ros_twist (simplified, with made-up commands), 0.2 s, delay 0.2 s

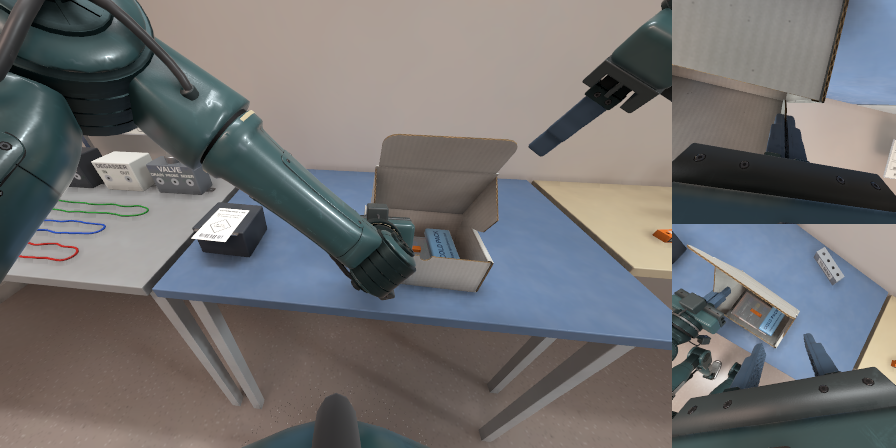R 418 -269 1163, 50 8 -86, 57 -78 26, 54. L 507 -72 970, 93 -9 -36, 10 100 0, 2. Base. Head 0 37. Camera 116 0 1251, 80 0 -60, 0 -100 0

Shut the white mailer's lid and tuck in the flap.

right_twist: {linear: {x: 0.165, y: 0.111, z: 0.021}, angular: {x: -0.56, y: 0.19, z: 0.91}}
right_gripper: {position: 0.065}
left_twist: {linear: {x: 0.000, y: 0.000, z: 0.000}, angular: {x: 0.00, y: 0.00, z: 0.00}}
left_gripper: {position: 0.000}
cmd_vel: {linear: {x: 0.000, y: 0.000}, angular: {z: 0.00}}
head: {pan: 0.00, tilt: 0.00}
